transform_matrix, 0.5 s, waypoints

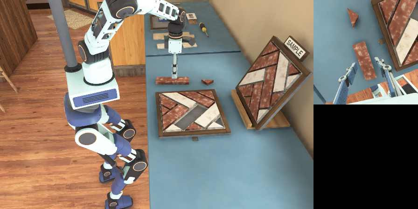R 401 -56 932, -1 -1 -100, -43 -90 1, 64. Base. Camera -28 -1061 1609, 24 74 -63, 94 -33 -3
matrix: 0.904 -0.428 -0.006 0.401 -0.428 -0.904 -0.006 -0.056 -0.003 0.008 -1.000 0.932; gripper: 0.064
base: 0.000 0.000 0.000

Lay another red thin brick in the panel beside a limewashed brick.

matrix: 0.909 -0.417 -0.005 0.404 -0.417 -0.909 0.000 -0.047 -0.004 0.002 -1.000 0.920
